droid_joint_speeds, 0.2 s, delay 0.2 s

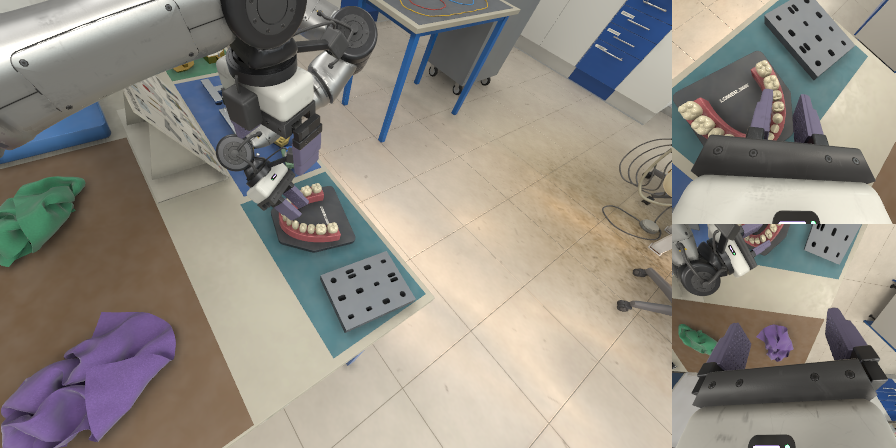R joints 92 12 -78 88 -88 96 -18, 519 39 400, 2 11 -99, 100 8 3, 94. L joints 75 26 -121 118 13 -98 -52, 471 135 123, 77 26 -58, 32 -95 0, 28. Torso joints 441. Base. Camera 761 -172 676, -29 50 -82, 75 65 13

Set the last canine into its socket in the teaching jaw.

[0.00, 0.00, 0.00, 0.00, 0.00, 0.00, 0.00, 0.00, 0.03, 0.08, -0.03, 0.47, -0.02, -0.39, 0.10, 0.28, 0.000, 0.000, 0.000, 0.00]
